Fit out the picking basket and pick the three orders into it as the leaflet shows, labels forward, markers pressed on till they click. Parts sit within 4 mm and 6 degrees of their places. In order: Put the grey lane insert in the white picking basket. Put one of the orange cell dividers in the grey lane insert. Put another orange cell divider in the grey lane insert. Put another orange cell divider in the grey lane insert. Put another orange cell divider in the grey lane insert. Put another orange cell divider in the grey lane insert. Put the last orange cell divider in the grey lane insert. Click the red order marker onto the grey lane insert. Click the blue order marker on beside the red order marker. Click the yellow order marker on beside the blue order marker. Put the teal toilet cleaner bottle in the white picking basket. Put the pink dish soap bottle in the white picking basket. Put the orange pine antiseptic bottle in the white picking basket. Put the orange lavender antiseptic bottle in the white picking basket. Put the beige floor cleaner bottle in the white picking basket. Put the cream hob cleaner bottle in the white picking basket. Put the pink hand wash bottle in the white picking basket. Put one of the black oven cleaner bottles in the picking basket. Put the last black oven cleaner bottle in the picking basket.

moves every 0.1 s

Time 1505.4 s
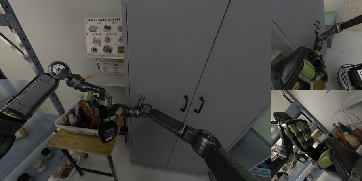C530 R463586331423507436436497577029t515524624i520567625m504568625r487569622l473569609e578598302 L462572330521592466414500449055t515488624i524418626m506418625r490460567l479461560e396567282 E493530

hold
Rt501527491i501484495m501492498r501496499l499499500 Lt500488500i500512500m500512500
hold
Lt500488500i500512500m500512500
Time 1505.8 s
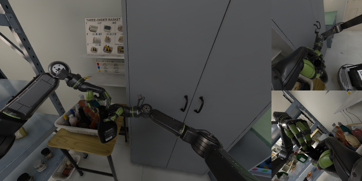C530 R463586331423507436436497577029t515523624i522566625m504568626r488569622l472569609e578598302 L462572330521592466414500449034t515478624i524429626m506429625r490460567l479461560e396567282 E493530

Lt500490500i500512500m500512500
Lt500490500i500506500m500505500
Lt500498500i500502500m500501500
Lt501494498i499504498m500503498r500500499l500500499
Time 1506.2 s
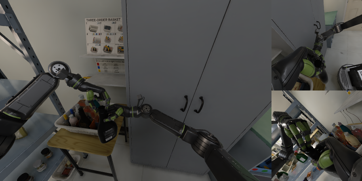C530 R463586331423507436436497577029t515523624i522566625m504568626r488569622l472569609e578598302 L462572330521592466414500449026t515474625i524433626m506433626r490460567l479461560e396567282 E493530

Lt501487496i498509497m500508497r500500497l500500497
Lt502481494i498511497m500510496
Lr500500497l501500497
Lt502481494i499512497m500511496r500500497l501499497
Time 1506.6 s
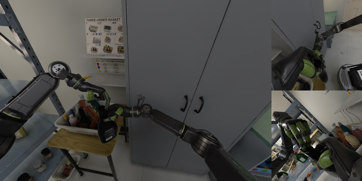C530 R463586331423507436436497577029t515523624i522566625m504568626r488569622l472569609e578598302 L462572330521592466414500449023t515473624i524435626m506434625r490460563l479461556e396567282 E493530

Lr500500497
Lr500500497l500500498
Rt502528491i499486495l500498500 Lt502481494r500500497l500500498
hold
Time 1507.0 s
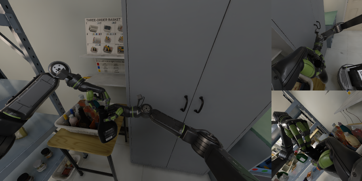C530 R463586331423507436436497577029t515523624i522566625m504568626r488569622l472569609e578598302 L462572330521592466414500449023t515473624i525435626m507434625r490460559l479461553e396567282 E493530

hold
R502499499t501514497i500493498m500496499r500498500l500499500 Lr500499498l500499498
Rt499500500i501500500m500499500r500500501l499500500
Rt500498500i500502500m500502500r500502500l500503500
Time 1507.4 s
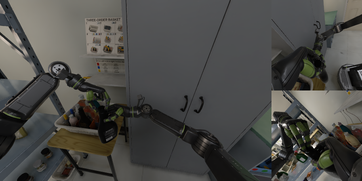C530 R463586331423507436436497577032t515521625i522567625m504568626r488570622l472569609e578598302 L462572330521592466414500449023t515473624i525435626m507434625r491459557l479460551e396567282 E493530

R501498499t500496500i500504500m500504500r500505500l500505500 Lr499499499l500499499
Rt501492499i500511500m500511499r500510499l500512500
Rt501484499i500517500m500516499r500515500l500517500
Rt500489500m500513500l500513500 L501497499t503480494r500498499
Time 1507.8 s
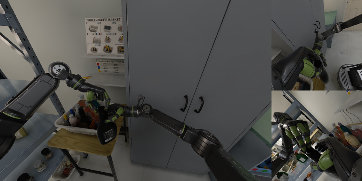C530 R463585331423507436436497577057t515510624i522581625m504582625r488582622l472585609e578598302 L462573330520592466414500449023t515473624i525436626m507434625r490459556l478459551e396567282 E493530

Rt500494500i499507500m500507500
Rt500500501l500501500
Rt500501500
R503499501
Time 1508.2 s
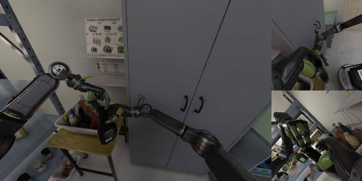C530 R463586331423507436436497577063t515508624i521585625m504586625r488586622l472588609e578598302 L462573330521592466414500449023t515473624i525436626m507435625r490457556l478459551e396567282 E493530

R508498505
R513498508
R517498511 L501497500500498500500
R518498512 L499497501500496500500
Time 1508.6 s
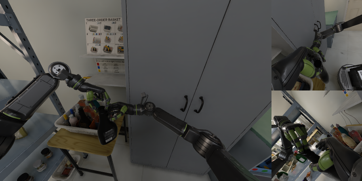C530 R469585336423507436436497577063t515508624i521585625m504586625r488586622l472588609e580598301 L462572331521592466415500447023t515473624i525436626m507435625r490457556l478459551e396567282 E493530

R519500512 L498498502500494500500
R517505509500502500500 L497498503500492500500
R514513504500504500500 L496498504501489500500
R509517499501504500500 L495498504501487500500
